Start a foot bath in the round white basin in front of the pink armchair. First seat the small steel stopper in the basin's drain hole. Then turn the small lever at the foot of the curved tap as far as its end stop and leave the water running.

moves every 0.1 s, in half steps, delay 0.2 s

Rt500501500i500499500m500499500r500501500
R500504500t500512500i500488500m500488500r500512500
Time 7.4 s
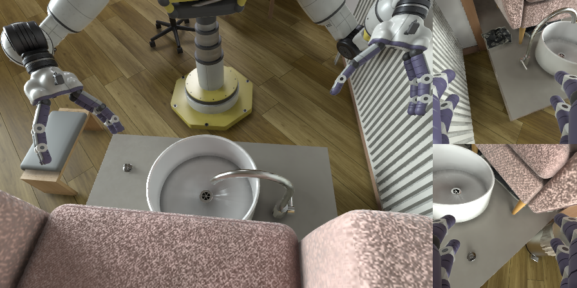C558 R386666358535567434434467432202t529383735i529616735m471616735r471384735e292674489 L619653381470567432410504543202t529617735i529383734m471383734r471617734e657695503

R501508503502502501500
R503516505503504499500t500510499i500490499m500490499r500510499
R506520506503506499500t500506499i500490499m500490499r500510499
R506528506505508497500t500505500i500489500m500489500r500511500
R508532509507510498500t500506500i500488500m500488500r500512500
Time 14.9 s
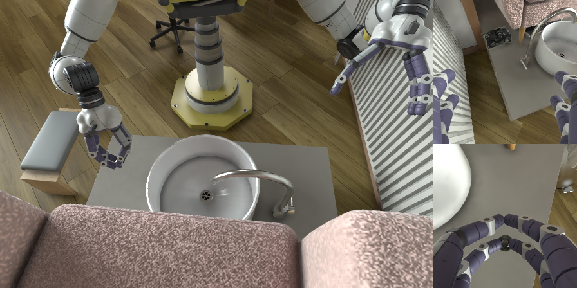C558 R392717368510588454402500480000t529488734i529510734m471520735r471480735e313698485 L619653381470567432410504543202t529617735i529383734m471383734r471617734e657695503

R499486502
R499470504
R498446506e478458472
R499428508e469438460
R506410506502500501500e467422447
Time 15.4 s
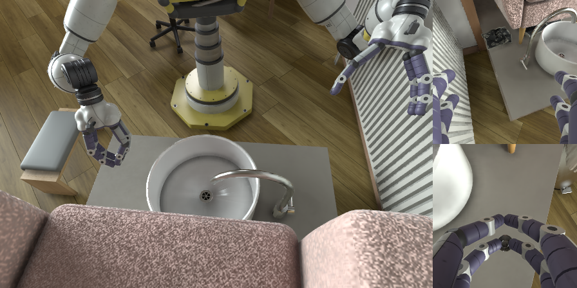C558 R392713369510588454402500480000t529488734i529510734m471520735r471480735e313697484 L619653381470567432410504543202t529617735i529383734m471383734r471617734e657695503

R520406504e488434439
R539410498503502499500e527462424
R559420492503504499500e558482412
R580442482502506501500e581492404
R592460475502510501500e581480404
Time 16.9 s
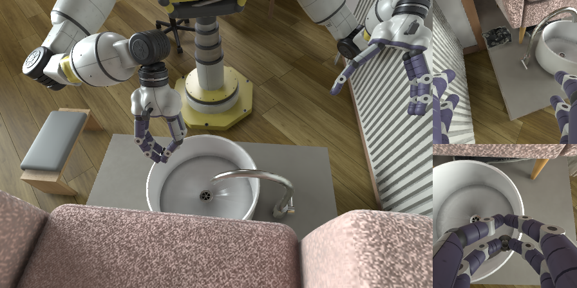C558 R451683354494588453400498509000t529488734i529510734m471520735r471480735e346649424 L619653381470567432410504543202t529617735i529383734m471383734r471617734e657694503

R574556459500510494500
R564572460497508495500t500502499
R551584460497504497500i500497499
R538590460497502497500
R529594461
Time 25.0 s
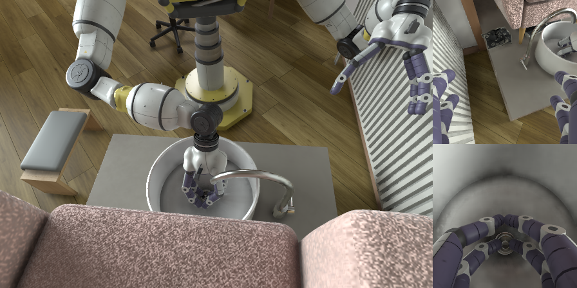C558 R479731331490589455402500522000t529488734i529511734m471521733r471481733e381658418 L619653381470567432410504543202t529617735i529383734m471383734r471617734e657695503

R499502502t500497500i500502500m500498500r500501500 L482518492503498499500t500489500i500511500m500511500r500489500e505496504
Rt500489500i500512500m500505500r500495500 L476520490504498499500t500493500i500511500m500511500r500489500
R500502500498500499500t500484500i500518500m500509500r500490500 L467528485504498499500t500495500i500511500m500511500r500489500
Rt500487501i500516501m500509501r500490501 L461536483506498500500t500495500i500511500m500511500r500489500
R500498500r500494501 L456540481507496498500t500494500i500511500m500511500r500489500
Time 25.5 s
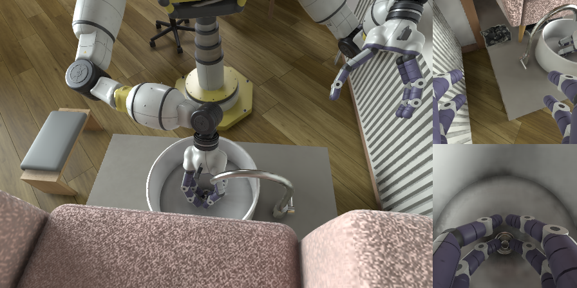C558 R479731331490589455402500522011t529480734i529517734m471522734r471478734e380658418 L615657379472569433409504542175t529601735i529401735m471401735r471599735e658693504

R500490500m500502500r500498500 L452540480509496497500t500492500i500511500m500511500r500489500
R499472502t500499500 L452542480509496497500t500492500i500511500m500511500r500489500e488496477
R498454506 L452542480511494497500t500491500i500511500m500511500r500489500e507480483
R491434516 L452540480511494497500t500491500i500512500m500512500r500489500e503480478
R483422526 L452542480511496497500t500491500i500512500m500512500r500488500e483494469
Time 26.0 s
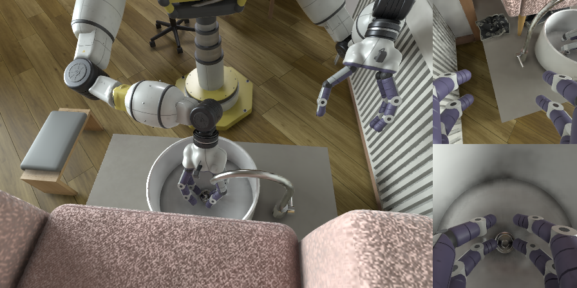C558 R479726332490588454402500521033t529470735i529529735m471529735r471470734e380657418 L602668374476575438408502538146t529590735i529418735m471418735r471582735e654694498

R478414535 L450546480513496498500t500491500i500512500m500512500r500488500e470504463
R476414541 L452544480513494498500t500491500i500512500m500512500r500488500e484490465
R471416545 L454540481511494497500t500490500i500512500m500512500r500488500e500476468
R468418553 L454542479511494497500t500490500i500512500m500512500r500488500e488484467
R464426558e458438495 L454548479513494498500t500489500i500512500m500512500r500488500
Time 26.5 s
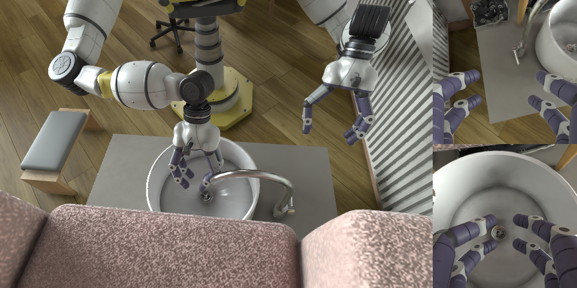C558 R474704341491588453402501521034t529470735i529529735m471529734r471470734e372649416 L589680369482583446405501532112t529575735i529437735m471437735r471563735e650691488

R463436564e452412493 L456546480511494497500t500489500i500512500m500512500r500488500
R458442572e448412498 L457548478511496497500t500488500i500512500m500512500r500488500
R455454574e446418504 L459548478511496497500t500488500i500512500m500512500r500487500e480492472
R456464570e449426509 L461550479509496497500t500488500i500513500m500513500r500487500e495482477
R460474565e457432509 L466550481507494498500t500487500i500513500m500513500r500487500e487492481
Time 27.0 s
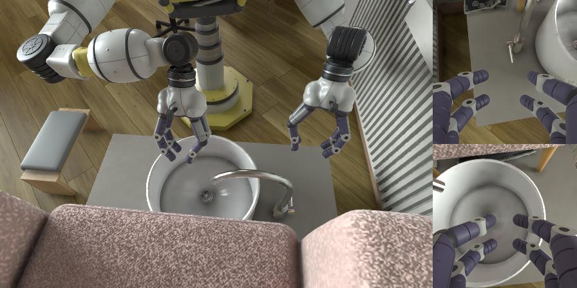C558 R464685359491587452402501521034t529470735i529529735m471529734r471470734e358632416 L577693363487589456404500527075t529556735i529455735m471456735r471545735e642689478

R469486549e468454509 L469554479506496500500t500487500i500506500m500506500r500494500
R479492531 L471554480504498499500t500487500i500505500m500505500r500495500
R489498515 L474552483503498499500t500499499i500502499m500502499r500497499
L482550486t500494497i500513496m500513496r500487496
L487544487t500494500i500501500m500501500r500499500
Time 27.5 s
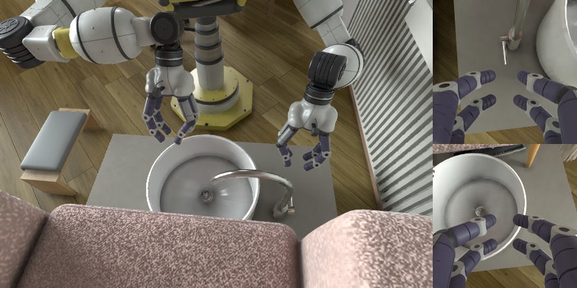C558 R455679372491588453402501521034t529470735i529529735m471529734r471470734e346618419 L568708357491592462403500523041t529535735i529469735m471469735r471531735e636688472

L493536489t500497501r500503501
L498524493t500498501
L499516497
L501510498t500498500
Li500499500m500499500
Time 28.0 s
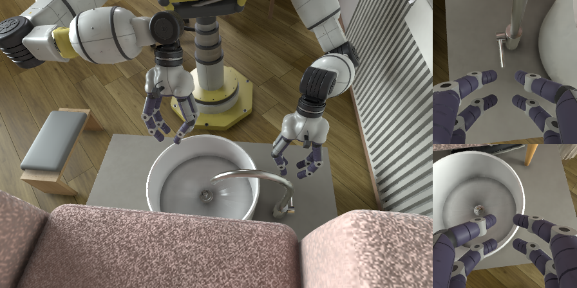C558 R455679372490588454402500522034t529470735i529529735m471529734r471470734e346618419 L565718354492592463403500523034t529531734i529471734m471471734r471529734e633692473

hold
hold
L500510500t500495500i500505500m500505500r500496500
L500522500
L501536498t500495500i500505500m500505500r500495500
L501542496t500495500i500505500m500505500r500495500e504510514
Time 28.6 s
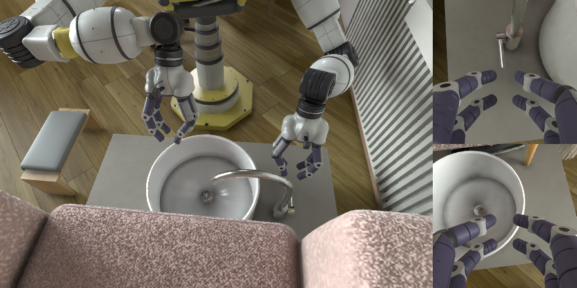C558 R455679372490588454402500522034t529470735i529529735m471529734r471470734e346618419 L565719354491592462403500523032t529529734i529471735m471471735r471529734e633693474

L499542497t500495500i500505500m500505500r500495500
L499540497t500495500i500505500m500505500r500495500
L501540492t500495500i500505500m500505500r500495500
L501536484t500495500i500505500m500505500r500495500
L497524472t500495500i500505500m500505500r500495500
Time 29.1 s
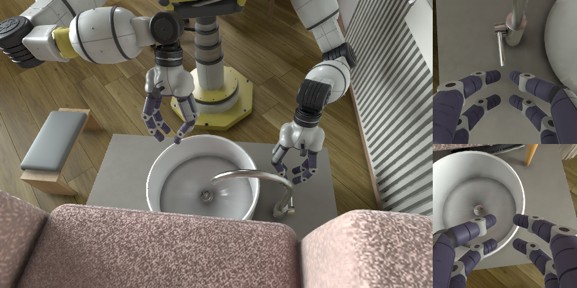C558 R455679372490588454402500522034t529470735i529529735m471529734r471470734e346618419 L565730354491592463403500523015t529520734i529480735m471480735r471521734e632696477

L495512463t500495500i500505500m500505500r500495500
L495494465t500495500i500505500m500505500r500495500
L498478474t500496500i500505500m500505500r500495500
L499464485t500501500i500501500m500501500r500499500
L497458489t500492496i500511495m500511495r500490495e502480482
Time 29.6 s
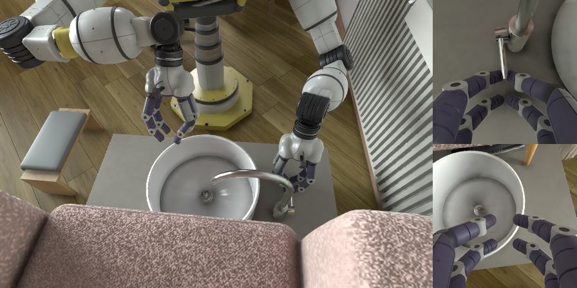C558 R455679372490588454402500522034t529470735i529529735m471529734r471470734e346618419 L565735346491592463403500523000t529512734i529487735m471487735r471514735e628696473

L498456487t500481491i500526487m500525487r500475487
L497458482t500475487i500536480m500535480r500466481
L497462478t500475486i500537478m500537478r500463479
L497466476m500536479
L498472474m500537479
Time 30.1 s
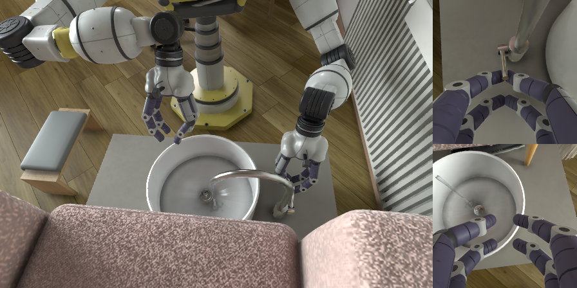C558 R455679372490588454402500522034t529470735i529529735m471529734r471470734e347618419 L564725342491592462403500523000t529508733i529491734m471491733r471510733e627691468

L497478476
L497486482
L498490487
L497490489i500537479
R500500500
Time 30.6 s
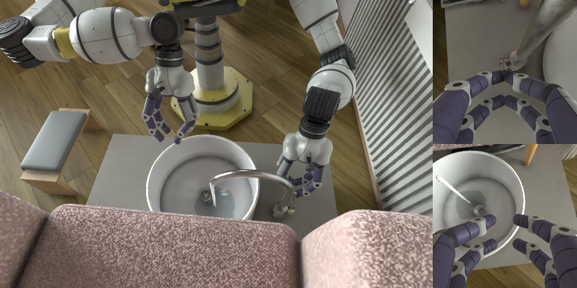C558 R455679372490588454402500522034t529470735i529529735m471529734r471470734e347618419 L564719336491593463403500523000t529508733i529491733m471491733r471510733e624686462

L499490491
hold
L498492493
L499492502t501476487
L501494515t501483492i500527486m500527486r500473487
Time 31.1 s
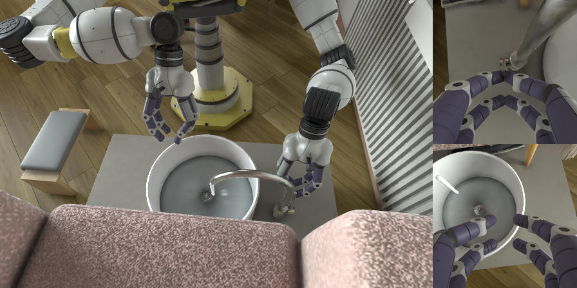C558 R455679372490588454402500522034t529470735i529529735m471529734r471470734e347618419 L564719336492593463403500523000t529508732i529491733m471491733r471510733e624686461

L503490535t500496499i500508497m500508497r500492497
R500500500 L505486550t500509501i500492501m500492501r500508501e531510527
L507464549t500519501i500480501m500480501r500520501
L506440540t500521500i500470500m500469501r500531501
L505430529t500525501i500475501m500474501
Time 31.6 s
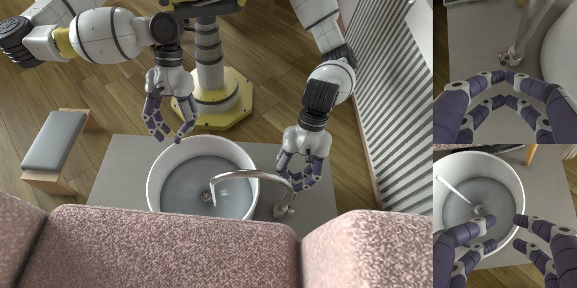C558 R455679372490588454402500522034t529470735i529529735m471529734r471470734e346618419 L564716342492592461403501523000t529511734i529489734m471489734r471512733e628688466

L504442520i500485500
L502458513
L501470509
L501486504
hold
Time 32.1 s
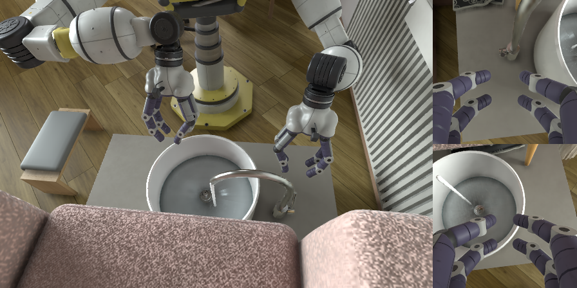C558 R455679372490588454402500522034t529470735i529529735m471529734r471470734e346618419 L565700350491592461403500523059t529542735i529458735m471458735r471542734e631685465

hold
hold
hold
hold
hold
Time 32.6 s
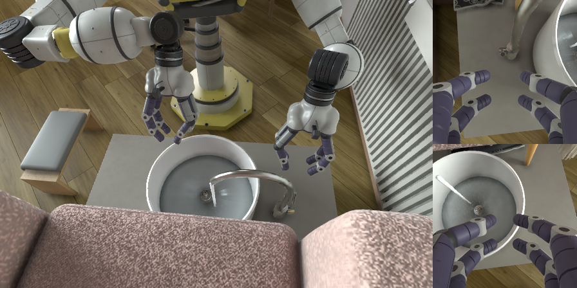C558 R455679372490588454402500522034t529470735i529529735m471529734r471470734e346618419 L565699350491592462403500523060t529543735i529457735m471457735r471542734e631684464

hold
hold
hold
hold
hold
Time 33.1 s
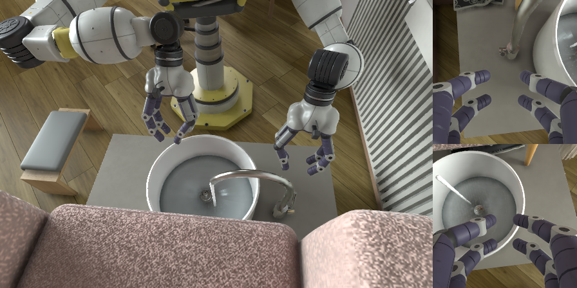C558 R455679372490588454402500522034t529470735i529529735m471529734r471470734e346618419 L565699350491592462403500523060t529543735i529457735m471457735r471542734e631684464

hold
hold
hold
hold
hold
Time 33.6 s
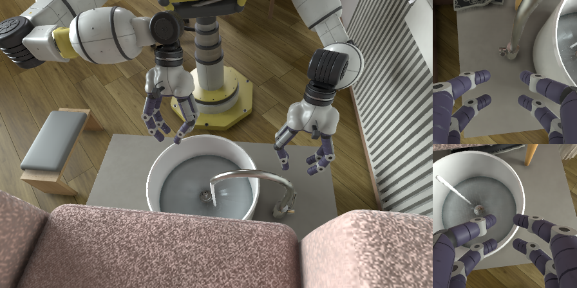C558 R455679372490588454402500522034t529470735i529529735m471529734r471470734e346618419 L565699350491592462403500523060t529543735i529457735m471457735r471542734e631684464

hold
hold
hold
hold
hold
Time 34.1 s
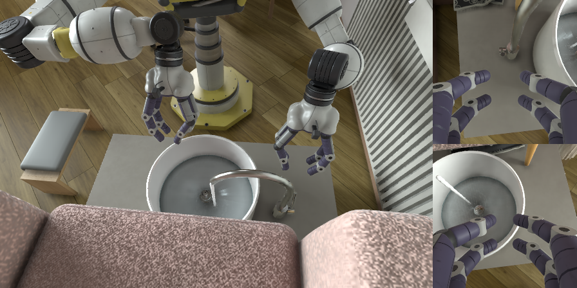C558 R455679372490588454402500522034t529470735i529529735m471529734r471470734e346618419 L565699350491592462403500523060t529543735i529457735m471457735r471542734e631684464

done
